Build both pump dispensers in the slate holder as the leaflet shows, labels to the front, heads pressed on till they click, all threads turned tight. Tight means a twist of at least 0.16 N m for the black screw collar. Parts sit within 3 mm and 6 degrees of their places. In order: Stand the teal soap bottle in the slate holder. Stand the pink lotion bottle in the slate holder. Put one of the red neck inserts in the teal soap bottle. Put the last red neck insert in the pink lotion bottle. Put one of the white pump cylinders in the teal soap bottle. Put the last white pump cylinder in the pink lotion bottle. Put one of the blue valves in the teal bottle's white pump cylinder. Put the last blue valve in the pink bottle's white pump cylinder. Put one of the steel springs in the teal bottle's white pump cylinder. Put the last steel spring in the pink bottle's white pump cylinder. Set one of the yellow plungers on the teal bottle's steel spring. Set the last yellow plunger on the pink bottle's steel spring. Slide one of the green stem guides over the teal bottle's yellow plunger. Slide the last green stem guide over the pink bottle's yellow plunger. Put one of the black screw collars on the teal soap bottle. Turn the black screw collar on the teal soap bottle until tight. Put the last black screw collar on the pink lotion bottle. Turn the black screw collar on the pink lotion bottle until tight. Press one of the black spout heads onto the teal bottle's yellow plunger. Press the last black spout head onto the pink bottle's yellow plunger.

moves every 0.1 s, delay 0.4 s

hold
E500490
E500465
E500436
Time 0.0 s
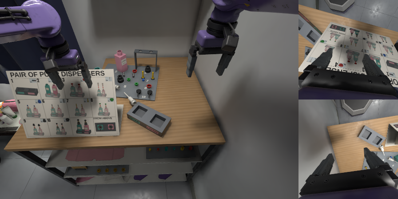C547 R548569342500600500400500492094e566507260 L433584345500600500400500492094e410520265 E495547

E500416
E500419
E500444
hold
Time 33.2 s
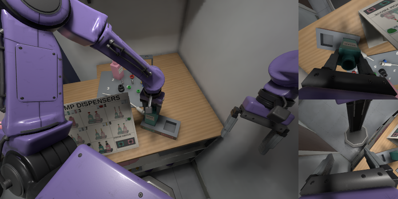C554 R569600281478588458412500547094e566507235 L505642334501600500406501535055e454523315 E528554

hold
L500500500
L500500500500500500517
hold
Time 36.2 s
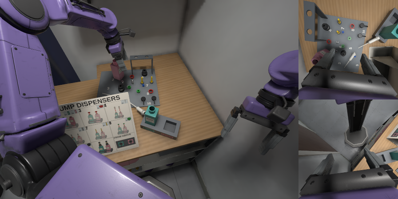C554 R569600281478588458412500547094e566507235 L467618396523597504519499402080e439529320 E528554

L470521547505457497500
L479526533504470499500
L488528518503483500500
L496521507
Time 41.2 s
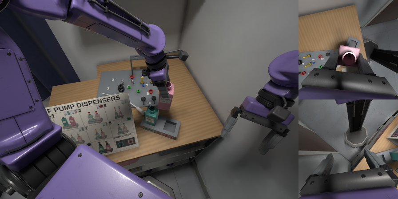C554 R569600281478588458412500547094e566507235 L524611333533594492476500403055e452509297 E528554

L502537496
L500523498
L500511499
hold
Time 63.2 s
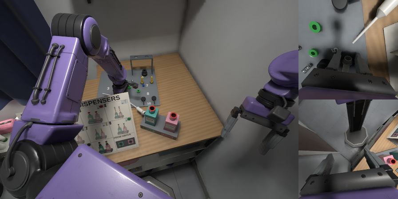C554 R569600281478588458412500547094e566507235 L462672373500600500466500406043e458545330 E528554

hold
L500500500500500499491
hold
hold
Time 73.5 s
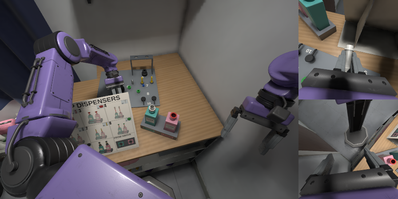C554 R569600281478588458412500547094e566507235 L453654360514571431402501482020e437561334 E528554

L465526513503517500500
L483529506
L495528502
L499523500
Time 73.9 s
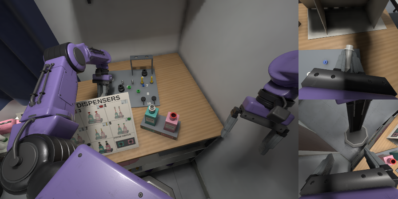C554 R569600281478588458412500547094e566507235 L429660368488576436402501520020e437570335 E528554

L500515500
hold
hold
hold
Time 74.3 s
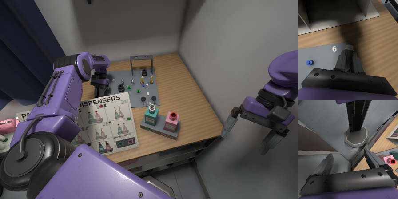C554 R569600281478588458412500547094e566507235 L425668370483576437404501527020e438577335 E528554

hold
L500500500500500500513
hold
hold
hold
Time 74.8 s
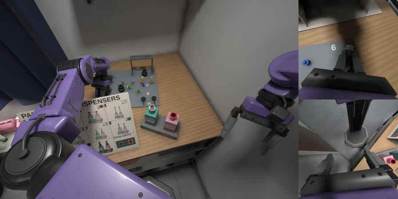C554 R569600281478588458412500547094e566507235 L425671370483576438404501527020e439581335 E528554

L500497500
L500487500
L500475500502500500509
L499465497508500498500
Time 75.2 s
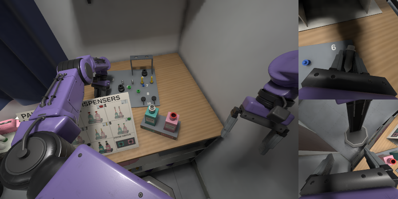C554 R569600281478588458412500547094e566507235 L425671370483576438404501527033e439581335 E528554

L498461493516500496500
L496469488527500493500
L495480485535500491500e447417457
L496494483539500489500
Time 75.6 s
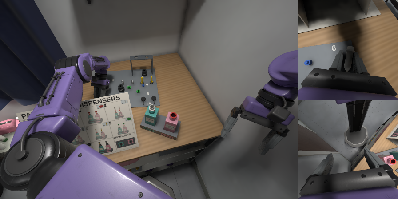C554 R569600281478588458412500547094e566507235 L425666370483577439404500527042e437572335 E528554

L498503484539501489500
L500511487530501491500
L501517493518500494500
L502515498508500497500
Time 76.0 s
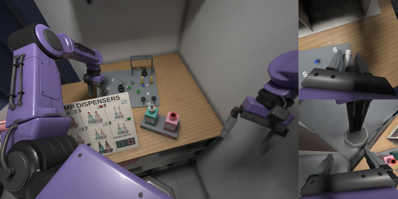C554 R569600281478588458412500547094e566507235 L422656367490594467404499527042e421543323 E528554

L501510500
hold
hold
hold
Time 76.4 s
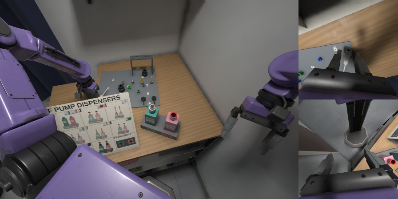C554 R569600281478588458412500547094e566507235 L422659363499600498404500528042e414536316 E528554

L497510500501501500500
L495520500502503499500
L495528500
L496527500
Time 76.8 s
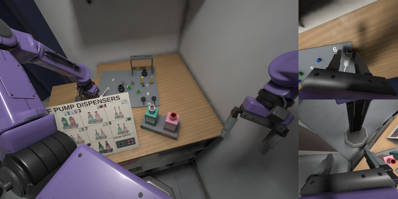C554 R569600281478588458412500547094e566507235 L423662362500600500404500527042e414537316 E528554

L499519500
hold
hold
L500500499500500500473
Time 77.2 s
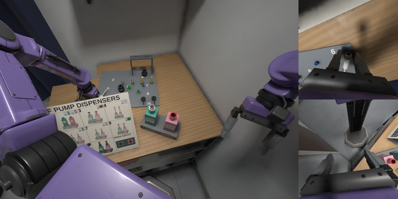C554 R569600281478588458412500547094e566507235 L421668362501600502405500530042e413543318 E528554

hold
L500500500
L500500500
hold
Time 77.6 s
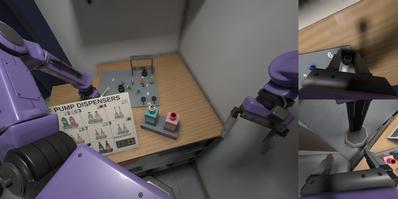C554 R569600281478588458412500547094e566507235 L421672362501600502405500530042e413544320 E528554

L500500500500500500492
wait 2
L500485500
L501468500e498478485
L502446500500500501500e498464475
L507433500498499501500
L524433500491496503500
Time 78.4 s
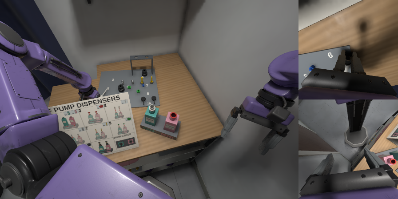C554 R569600281478588458412500547094e566507235 L421672362501600502405500530021e413544319 E528554

L544442500483493504500
L563456500477491506500
L575465501473490506500
L581470499471489505500
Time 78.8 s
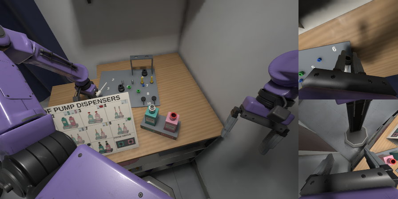C554 R569600281478588458412500547094e566507235 L422654363500600502404500530021e414531311 E528554

L583470497471488503500
L583468492470488502500
L582465487470488501500e546526523
L581463481470488500500e540526518
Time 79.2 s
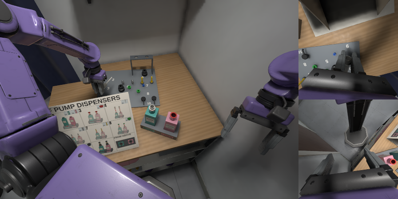C554 R569600281478588458412500547094e566507235 L442638363494597476402499519021e432529318 E528554

L579460475470488499500e533524514
L575458468470488498500
L572456463470488498500
L568454458471489497500
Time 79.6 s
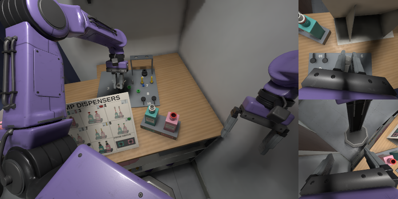C554 R569600281478588458412500547094e566507235 L470627360497583444400500505021e448536326 E528554

L565453454472489496500
L563452452472489495500
L562452451473489494500
L559453454474489494500
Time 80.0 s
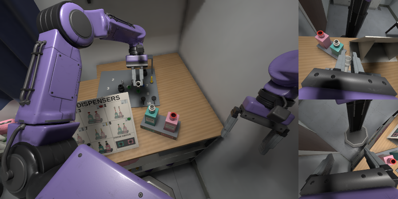C554 R569600281478588458412500547094e566507235 L495613349507560420400500491021e457541328 E528554

L554458458476490494500
L540477469482492495500
L526496481488495497500
L512507491494497498500
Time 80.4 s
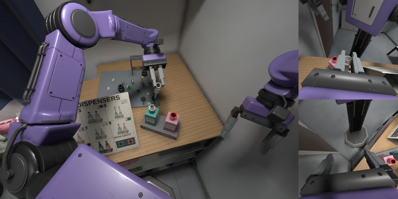C554 R569600281478588458412500547094e566507235 L516597333520532407402501479021e457540327 E528554

L505506497
hold
hold
hold
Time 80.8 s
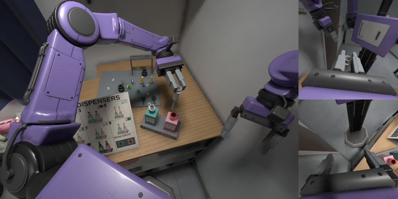C554 R569600281478588458412500547094e566507235 L529589323529513405404500471021e458540328 E528554

L500511499
L500522499e510507502
L500531500
L500533500501500500500
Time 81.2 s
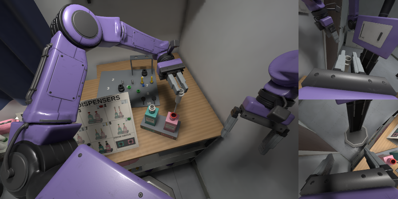C554 R569600281478588458412500547094e566507235 L530591322530510405405501470021e459542328 E528554

L500534500
L500533499
L500533500
L500534500
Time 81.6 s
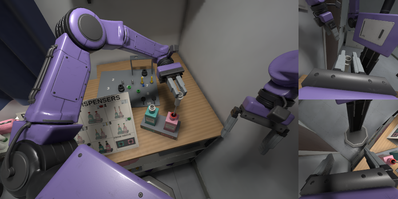C554 R569600281478588458412500547094e566507235 L530598322530510405405501470021e462545329 E528554

L500534500
L500534499
L500533499
L500533499e512521501
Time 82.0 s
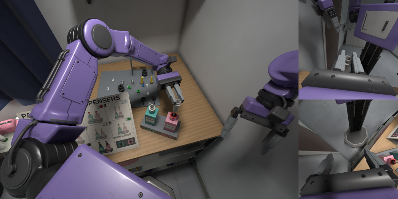C554 R569600281478588458412500547094e566507235 L530610322530511405405501470021e466552331 E528554

L500531500
L500528500
L500519500
hold
